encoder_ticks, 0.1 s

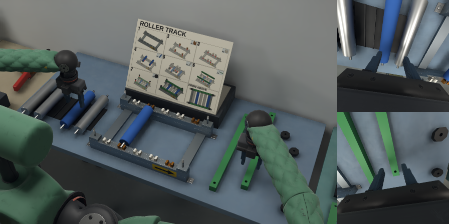R joints 113 78 -115 115 -87 86 -146, 645 -503 86, 0 0 -100, 3 -100 0, 46. L joints 98 59 -95 125 -86 89 -114, 628 245 112, 0 0 -100, 1 -100 0, 57. Torso joints 591. Base. Camera -390 -682 1322, 65 32 -69, 43 -90 -1
3333,2934,743,3357,1056,3022,389,46,3164,2717,964,3466,1067,3056,750,57,591,0,0,2048

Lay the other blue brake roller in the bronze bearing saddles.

3332,2933,742,3355,1057,3022,388,46,3158,2747,951,3469,1052,3049,723,57,591,0,0,2048
